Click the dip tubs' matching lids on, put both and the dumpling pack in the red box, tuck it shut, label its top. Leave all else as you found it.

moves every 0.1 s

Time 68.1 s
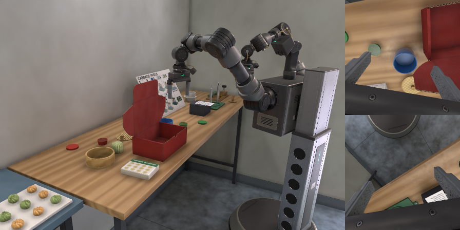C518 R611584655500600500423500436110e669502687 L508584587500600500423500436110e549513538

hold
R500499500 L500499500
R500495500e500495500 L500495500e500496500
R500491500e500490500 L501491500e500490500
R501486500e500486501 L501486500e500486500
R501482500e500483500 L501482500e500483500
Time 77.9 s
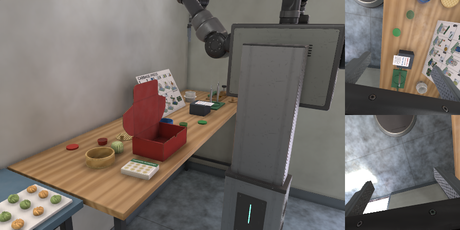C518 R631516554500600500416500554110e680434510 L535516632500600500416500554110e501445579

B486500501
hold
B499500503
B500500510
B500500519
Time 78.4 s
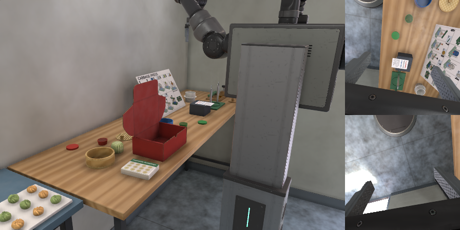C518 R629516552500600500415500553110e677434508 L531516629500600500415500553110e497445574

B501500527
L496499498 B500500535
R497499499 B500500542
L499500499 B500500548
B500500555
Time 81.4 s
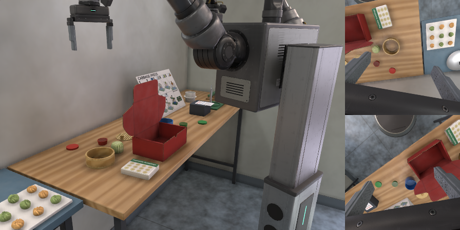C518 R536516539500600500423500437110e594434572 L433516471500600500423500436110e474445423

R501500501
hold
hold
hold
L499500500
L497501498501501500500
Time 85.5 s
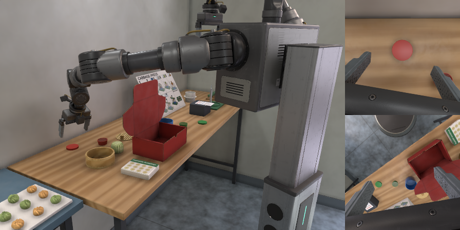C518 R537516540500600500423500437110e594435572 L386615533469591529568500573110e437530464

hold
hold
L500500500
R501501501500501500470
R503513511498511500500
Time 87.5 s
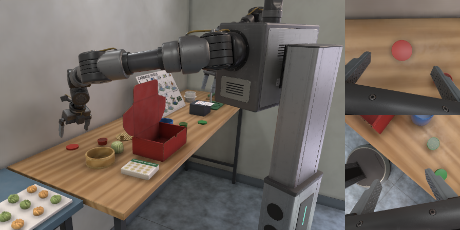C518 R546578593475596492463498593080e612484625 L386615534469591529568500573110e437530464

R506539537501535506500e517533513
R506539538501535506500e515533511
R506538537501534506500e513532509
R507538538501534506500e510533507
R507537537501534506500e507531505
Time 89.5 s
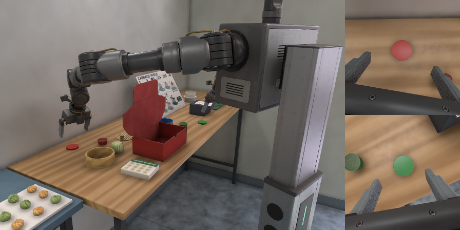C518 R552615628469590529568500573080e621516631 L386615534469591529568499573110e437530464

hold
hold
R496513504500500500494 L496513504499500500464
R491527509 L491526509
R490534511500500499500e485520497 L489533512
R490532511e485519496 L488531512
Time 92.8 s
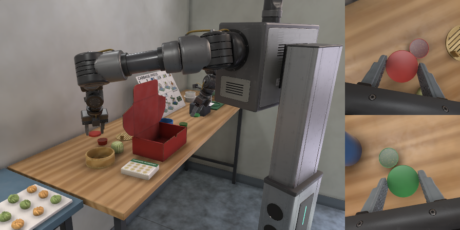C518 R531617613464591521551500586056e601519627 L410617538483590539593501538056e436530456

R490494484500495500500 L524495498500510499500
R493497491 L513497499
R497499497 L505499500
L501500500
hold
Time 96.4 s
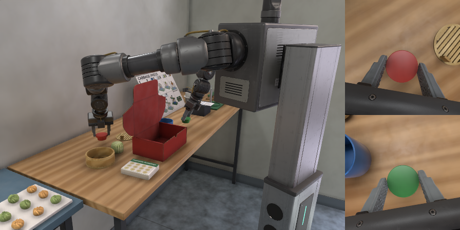C518 R520621614463591519547500588056e593523624 L414622548488591540596500528056e437533465

R527480484 L510479469
R520487489e510487504 L507487478500500500500
R510494496 L503495489
R503499499
hold
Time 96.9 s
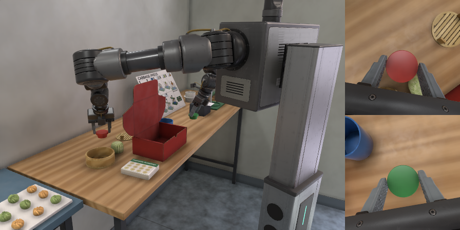C518 R529615609463591520547500588056e598518626 L417615538488591540596500529056e436528454

L500499500
hold
hold
hold
hold
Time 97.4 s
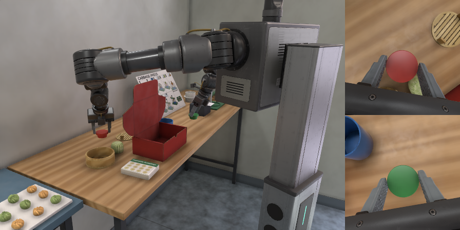C518 R529615609463591519547500588056e597518626 L417615538488591540596500529056e436528454

hold
hold
L510475502500497500500
L520450504500493500500
R501499500 L524437505500492500500
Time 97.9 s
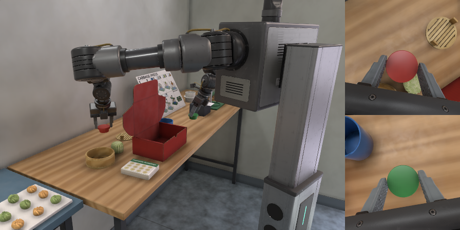C518 R529615609463591519547500588056e597518626 L421606539486591540594500533056e436524452

L524438506500492500500
L524438506499492500500
L524438506499492500500
L523439506499492500500e503455517
L523438506499492500500e507440517
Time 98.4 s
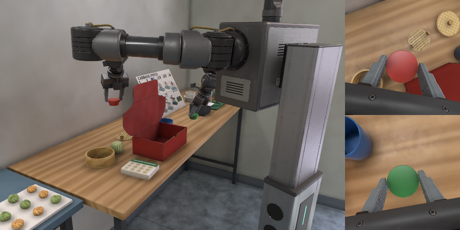C518 R529615609463591519547500588056e598518626 L433574542481590538589500546056e435508457

L525437505499492500500e513431516
L527437505500491500500e520428516
L532443506500491500500e526428515
L539452508499491500500e533430520
L549469510499491500500e533446530
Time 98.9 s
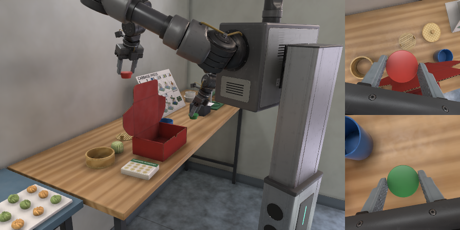C518 R529615609463591519547500588056e598518626 L449544546475590535581500559056e446472466

L558485514499491500500e535457539
L562495515500492500500e539463545
L562500515500492500500e540470547
L561507514500491499500e540482551
L555518511500491499500e538493553
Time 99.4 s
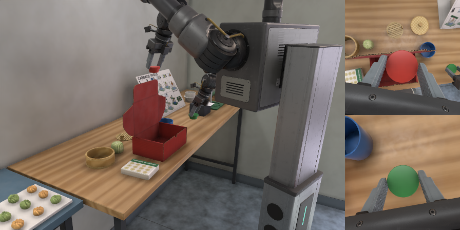C518 R529615609463591519547500588056e598518626 L480542553470590530570500571056e466454489

L536538507500491500500e526511551
L517555504500491500500e513528549
L504563501500492499500e503539544
L499565499500492499500e501544540
L499565499500492500500
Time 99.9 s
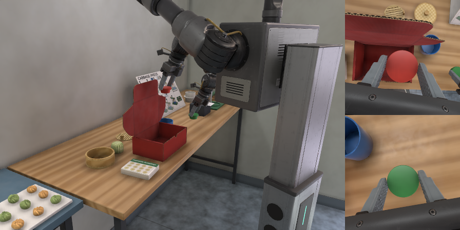C518 R529615609463591519547500588056e598518626 L490565556466591525559500581056e473468514

L500564499501492500500
L501556499501494500500
L500547499500495500500
L499536499500495500500e506529515
L499527499e504523510
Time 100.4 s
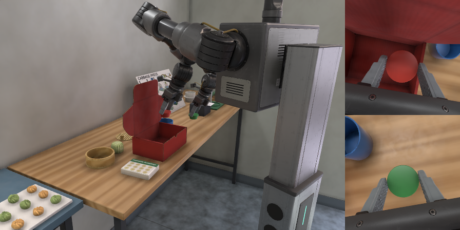C518 R529615609463591519547500588056e598518626 L490597555463591520548500588056e474491527

L501515499e502513505
L501505499500499500500e501505502
hold
hold
hold
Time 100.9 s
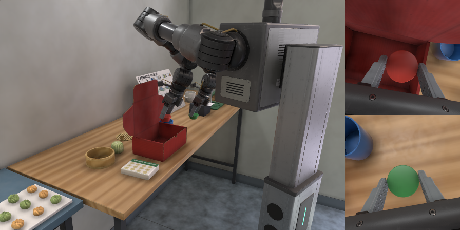C518 R529615609463591519547500588056e598518626 L490601555463591520546500589056e475495529

L497518501500501500500
L494537503
L492547504
L491546505e489549498
L492540504e489544494
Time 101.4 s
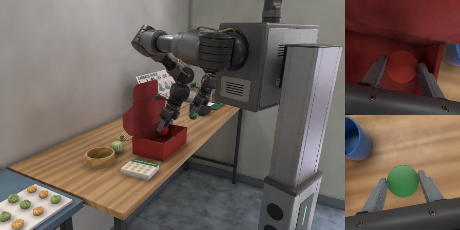C518 R529615609463591519547500588056e598518626 L487620557463591519547500588056e472511529

L493534503e491539492
L495526502501501501500e493533492
L497519501501501500510e495523493
L499509501e498511496
L500503500500500500500e499503499
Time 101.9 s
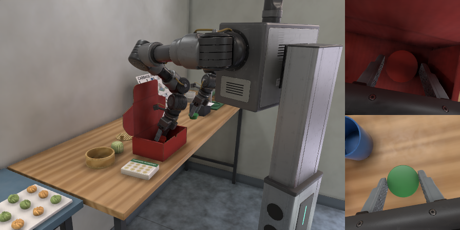C518 R529615609463591519547500588056e598518626 L485630558463591520548500588066e469526526

Le500501500
hold
hold
hold
R500473500 L503480498
R500446500 L507461496
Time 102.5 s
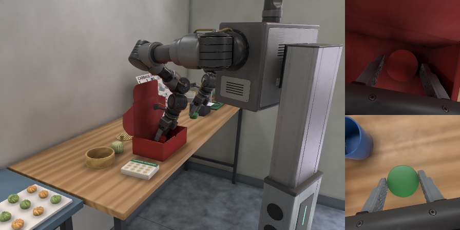C518 R529612609463591519547500588056e598515626 L485628558463591520548500588066e469524526

R501432499e506447498 L509452494
R502433499e507447495 L510452494e507455506
R501433500e509448493 L509452495e512447505
R500433500e511450491 L506453496e512448502
R500434500e513453489 L504456498e512448498
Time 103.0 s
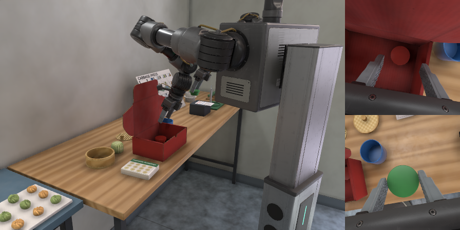C518 R529577609463591520547500588056e603489624 L489603555463590521548500588066e472500528

R500435500e514455487 L502458499e510452494
R501442500 L501465498e506463492
R500450499 L500471499
R500462500 L499478500
R499472501 L499482501
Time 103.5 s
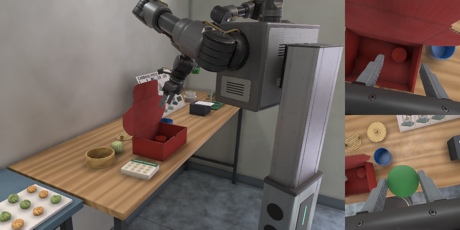C518 R530549608463591520547500588056e609470618 L490585555463591521548500588066e475482524

R499485501 L500490500
hold
L500500500
hold
hold
B500500501
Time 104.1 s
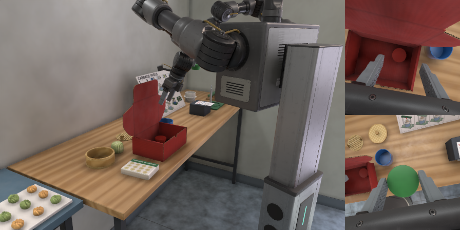C518 R529545609463591519547500588056e610468617 L490583555463591520548500588066e475480523

B500500503
B500500505
B500500508
B500500511
B500500513
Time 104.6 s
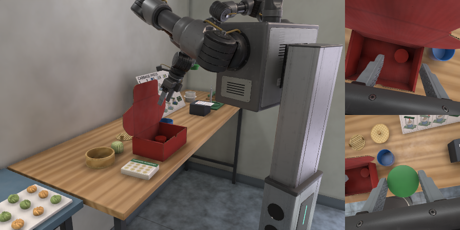C518 R527545607463591519545500589056e607468618 L488583553462591519546500589066e474480520

B500500514
B500500515
B500500516
B500500516
B500500516
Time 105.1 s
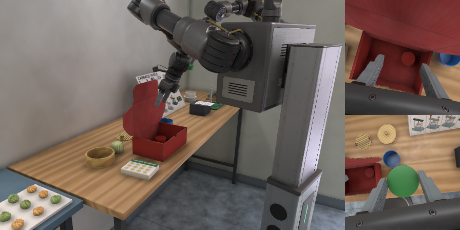C518 R519545603462591516539500592056e599468618 L484583547461591517541500591066e472480513

B500500516
B500500515
B500500514
B500500512
B500500510
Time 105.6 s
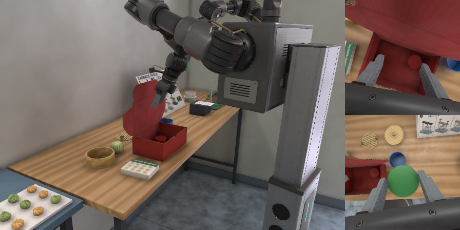C518 R513545599461591514534500594056e591468618 L481583540460591515535500594066e470480507

B500500508
B500500505
hold
B500500501
B500500503
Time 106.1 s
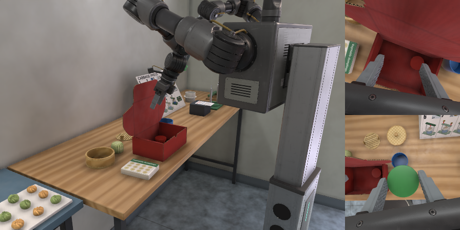C518 R511545598461591514533500594056e589468618 L480583539460591514534500594066e470480504

B500500506
B500500508
B500500510
B500500513
B500500515
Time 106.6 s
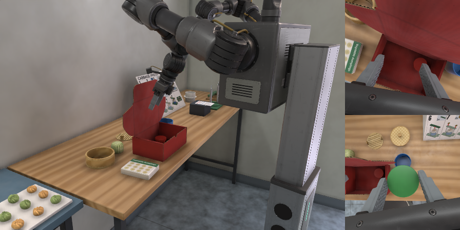C518 R507545595460591512529500596056e584468618 L478583535460591513530500595066e469480500

B500500515
B500500516
B500500516
B500500516
B500500516
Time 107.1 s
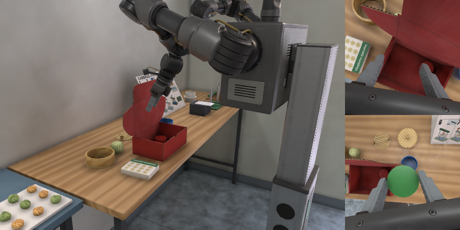C518 R500545589460591510524500597056e576468618 L475583528459591510525500597066e468480493

B500500515
B500500513
B500500512
B500500509
B500500507
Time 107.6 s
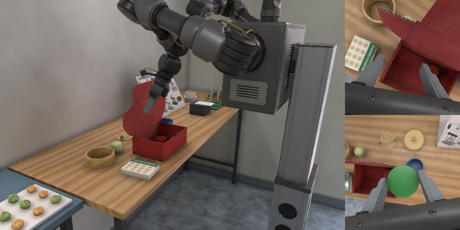C518 R495545585459591508519500598056e570468617 L473583522459591508520500598066e468480487

B500500504
hold
B500500502
B500500506
B500500510
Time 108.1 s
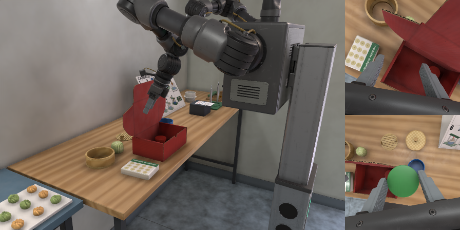C518 R494545584459591507517500598056e567468616 L472583520458591508518500598066e468480485

B500500512
B500500514
B500500515
B500500515
B500500514
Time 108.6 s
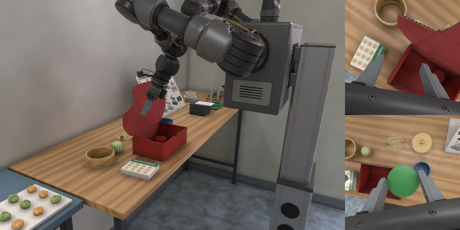C518 R488545578459591505512500599056e560468615 L470583514458591506513500599066e468480478

B500500511
B500500508
hold
B495500501
B482500500
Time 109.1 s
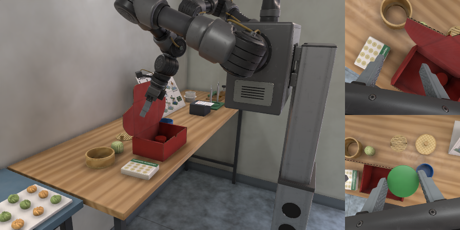C518 R486545575459591504510500600056e558468614 L470583511458591504511500599066e468480475

B466500499
B455500499
B451500499
B453500499
B462500500
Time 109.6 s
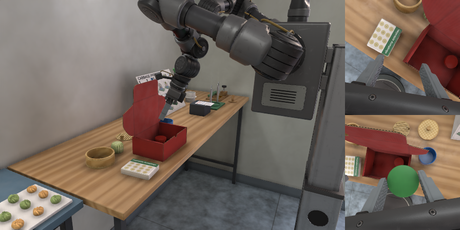C518 R508544564458591504510500600056e578468603 L492582499457590505511500599066e489480465

B477500500
hold
hold
hold
hold
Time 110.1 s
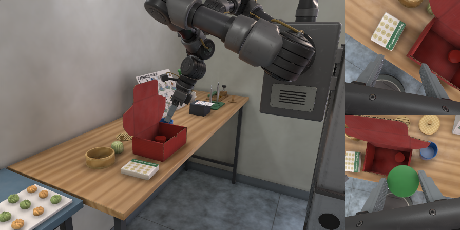C518 R511546563459591504510500600056e583468600 L495583498458591504511500599066e494480462

hold
hold
hold
hold
hold
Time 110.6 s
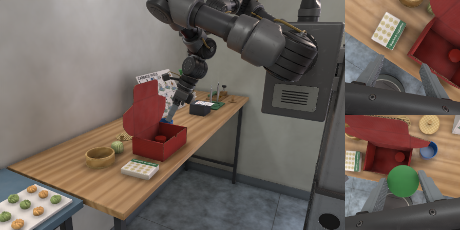C518 R512545562459591504510500600056e583468600 L496583497458591505511500599066e494480462

hold
hold
hold
hold
hold
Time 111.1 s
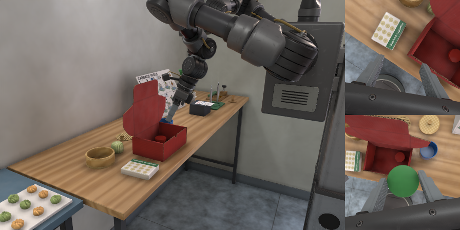C518 R512545562458591504510500600056e583468600 L496583497458591505511500599066e494480462

R495526494500505499500 L487510493499504498540
R492551487499511498500 L475520485499509495540
R488565482499513497500 L466526480499511494540
R486563481500513497500e458535480 L465526480499510494535
R489564482500513498500e459537476 L470523482499510495500
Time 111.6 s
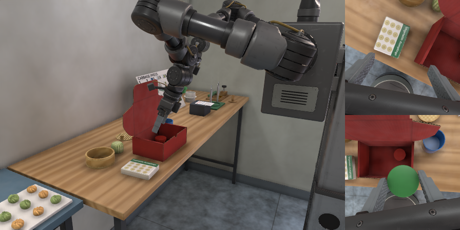C518 R508569556463593510526500596056e567481594 L484592490466594508524501597104e483489445

R492561485499513498500e465539478 L476519486499509496500
R495554488499512498500 L481515489499507496500e489519468
R495546489499510499500 L484513491499506497500e491520472
R494537490500508499500 L486511491500505497500e494516478
R495527492500506499500 L489509492500504498500e496511484
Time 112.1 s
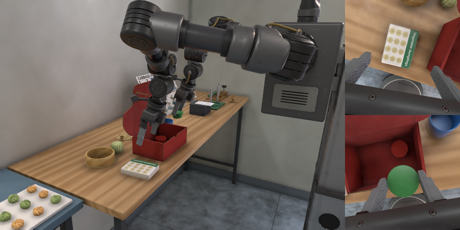C518 R504596549469594516545500589056e553500583 L473601484473596510537500593110e478499429

R498514496 L493505496
hold
hold
hold
hold
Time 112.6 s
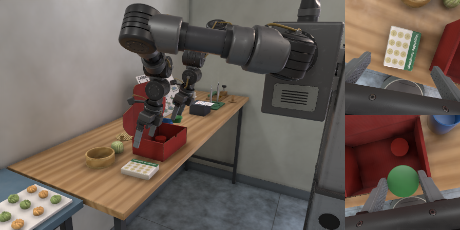C518 R504599548470594516547500588056e551502581 L472602483474596511538500592110e478500427

R499500499
hold
hold
L501499500
R500504501 L500504501
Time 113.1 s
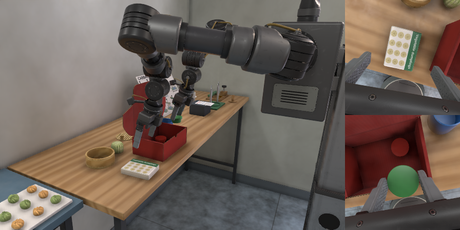C518 R503599548470594516547500588056e551503581 L472602483474596511538500592110e478500427

R496518503 L497519502
R493531504 L495534503500501499500
R492538505 L494541504
R492538504 L494540505e499535504
R494537503 L496537504e500536502
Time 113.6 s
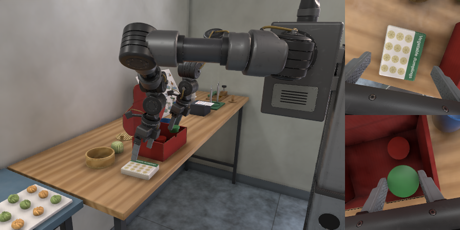C518 R500615550470594516547500588056e550514580 L469618485475596511539500592110e477513430

R496533502 L497532503
R497527502 L497526501
R497522502 L497522501
R497517502 L498519502
R499512501 L499516501
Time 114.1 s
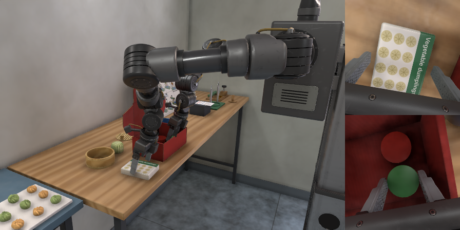C518 R498628551470594516547500588056e549525578 L467632486475596511539500592110e477525431

R500506500 L499509500
hold
hold
R500500500500499500510 L501499500500500500460
L500499500500500500460
